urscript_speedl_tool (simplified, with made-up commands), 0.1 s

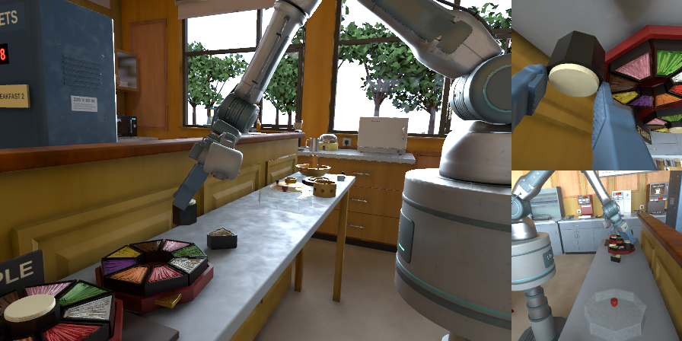R -167 188 700, -51 83 -22, 27 -9 -96, 55. Base. Camera 309, 0 15 99, 100 -3 0

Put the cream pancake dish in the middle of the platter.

speedl(in_tool([-0.062, 0.201, 0.062, -0.18, 0.02, -0.22]), a=5)
rq_move(109)
set_base([0.000, 0.000, 0.00])
